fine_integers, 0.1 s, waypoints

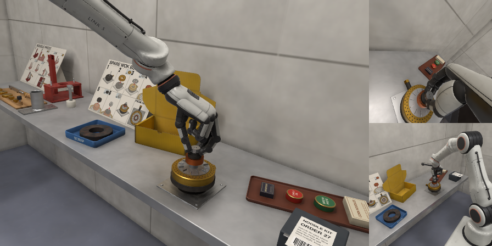R 622 -376 941, 2 0 -100, 45 -89 1, 17, tips 13 49 175, 34 86 178, 9 90 178, -14 61 80, -31 59 72. Camera -5 -717 1285, 80 49 -36, 54 -84 7
62187,-37614,94058,30522,7226,298,1735,1302,4941,17533,3427,8635,17764,915,8976,17817,-1406,6090,7971,-3100,5893,7221

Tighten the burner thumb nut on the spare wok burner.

62105,-37620,94155,31258,3036,168,86,3302,8941,15833,2991,6687,17009,765,6632,16786,-1425,6129,7942,-3037,5851,7274
